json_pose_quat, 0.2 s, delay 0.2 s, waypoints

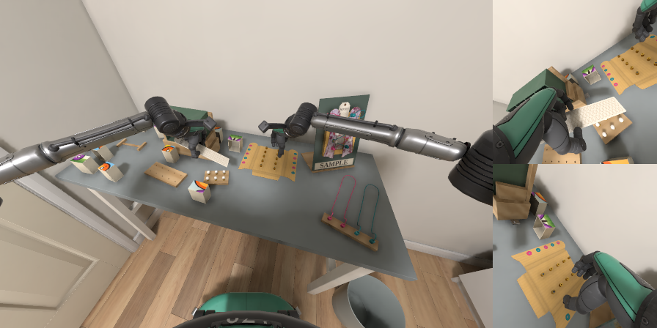R 609 -121 113, 0 -1 -100, 99 16 0, 48, tips 15 16 124, 21 78 125, 4 78 125, -13 79 122, -28 81 109. L 558 161 152, 0 0 -100, -99 12 0, 23, tips 16 -20 107, 17 -72 108, 6 -45 63, -10 -43 55, -22 -42 50. Base. Head 0 41. Camera 121 0 537, 69 0 -72, 0 -100 0
{"right": {"position": [0.609, -0.121, 0.113], "rotation": [0.005, 0.649, 0.761, -0.004], "gripper": 0.048, "thumb": [0.015, 0.016, 0.124], "index": [0.021, 0.078, 0.125], "middle": [0.004, 0.078, 0.125], "ring": [-0.013, 0.079, 0.122], "little": [-0.028, 0.081, 0.109]}, "left": {"position": [0.558, 0.161, 0.152], "rotation": [0.000, -0.662, 0.750, -0.001], "gripper": 0.023, "thumb": [0.016, -0.020, 0.107], "index": [0.017, -0.072, 0.108], "middle": [0.006, -0.045, 0.063], "ring": [-0.010, -0.043, 0.055], "little": [-0.022, -0.042, 0.050]}, "base": [0.000, 0.000, 0.000], "head": [0.000, 0.720]}

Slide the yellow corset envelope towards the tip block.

{"right": {"position": [0.608, -0.120, 0.092], "rotation": [0.005, 0.649, 0.761, -0.003], "gripper": 0.049, "thumb": [0.015, 0.015, 0.125], "middle": [0.004, 0.079, 0.125], "little": [-0.028, 0.080, 0.109]}, "left": {"position": [0.558, 0.160, 0.152], "rotation": [0.001, -0.665, 0.747, -0.001], "gripper": 0.008, "thumb": [0.017, -0.027, 0.105], "index": [0.018, -0.064, 0.106], "ring": [-0.010, -0.044, 0.055], "little": [-0.021, -0.041, 0.052]}, "head": [-0.008, 0.708]}
